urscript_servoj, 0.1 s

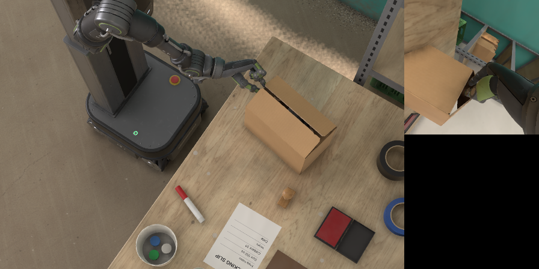R joints 158 0 17 126 -13 42 -78, 548 1 182, 93 -19 -31, 20 98 0, 4, tips 16 37 113, 19 64 113, 6 50 70, -12 46 64, -26 44 58. Torso joints 784. Camera 901 -708 2008, -21 25 -94, 83 56 -4
servoj([2.7526, 0.0042, 0.3003, 2.2009, -0.2328, 0.7401, -1.3690])
rq_move(242)
set_thumb([0.016, 0.037, 0.113])
set_index([0.019, 0.064, 0.113])
set_middle([0.006, 0.050, 0.070])
set_ring([-0.012, 0.046, 0.064])
set_little([-0.026, 0.044, 0.058])
set_torso([0.784])

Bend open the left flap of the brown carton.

servoj([2.7237, 0.0112, 0.2886, 2.1577, -0.2587, 0.7241, -1.3601])
rq_move(241)
set_index([0.019, 0.065, 0.113])
set_middle([0.006, 0.050, 0.071])
